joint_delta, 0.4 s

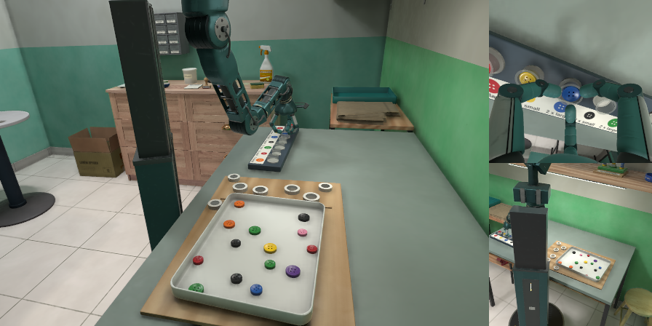R joints -40 20 98 9 -79 168, 423 313 47, 0 0 -100, -59 -80 0, 32, tips 0 -24 137, 21 12 137, -21 12 137. Torso joints 749. Base. Camera -19 -975 509, 17 90 -41, 98 -21 -4

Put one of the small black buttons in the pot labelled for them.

R524472594498436510491t500505498i494497497m506497497 B500500500
